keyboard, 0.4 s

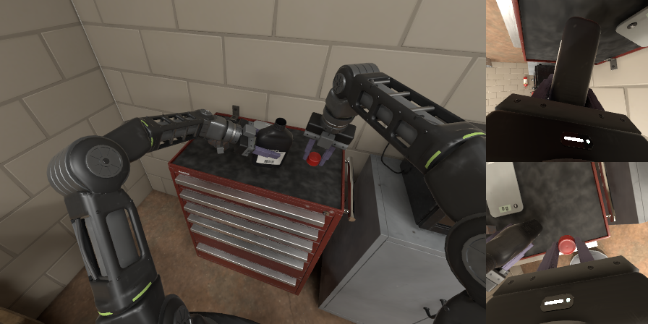R 216 412 481, -3 97 25, 90 13 -41, 38. L 111 446 575, 90 43 10, 3 -28 96, 57. Camera 583, 0 67 75, 100 0 0

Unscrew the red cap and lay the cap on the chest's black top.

R> d17 f83 w16 k8 l1 x19 L> a1 r5 w57 k4 q13 l4 x21
